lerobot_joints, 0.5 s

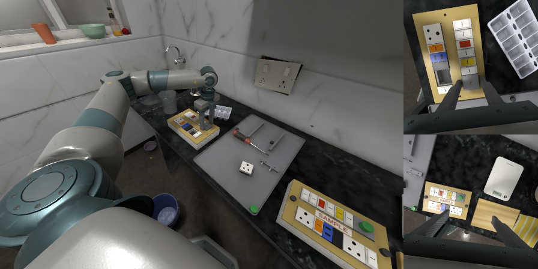R joints 106 70 -79 123 -70 109 -123, 440 -383 1090, 0 0 -100, 0 -100 0, 128. L joints 86 53 -86 102 -92 91 -53, 602 328 903, 0 0 -100, 98 -22 0, 58. Torso joints 659. Base. Camera 123 44 1387, 59 39 -71, 55 -84 0
{"right_j1.pos": 106.3, "right_j2.pos": 69.7, "right_j3.pos": -78.7, "right_j4.pos": 122.9, "right_j5.pos": -70.0, "right_j6.pos": 108.8, "right_j7.pos": -122.9, "right_grip.pos": 100, "left_j1.pos": 86.0, "left_j2.pos": 52.9, "left_j3.pos": -86.0, "left_j4.pos": 102.3, "left_j5.pos": -92.3, "left_j6.pos": 91.2, "left_j7.pos": -53.3, "left_grip.pos": 45, "t1.pos": 659.4, "forward.pos": 0.0, "left.pos": 0.0, "turn_left.pos": 0.0}

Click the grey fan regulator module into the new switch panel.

{"right_j1.pos": 106.3, "right_j2.pos": 69.7, "right_j3.pos": -78.7, "right_j4.pos": 123.0, "right_j5.pos": -70.0, "right_j6.pos": 108.8, "right_j7.pos": -122.8, "right_grip.pos": 100, "left_j1.pos": 87.0, "left_j2.pos": 52.9, "left_j3.pos": -85.4, "left_j4.pos": 102.3, "left_j5.pos": -91.4, "left_j6.pos": 92.4, "left_j7.pos": -53.3, "left_grip.pos": 45, "t1.pos": 659.5, "forward.pos": 0.0, "left.pos": -0.1, "turn_left.pos": 0.0}
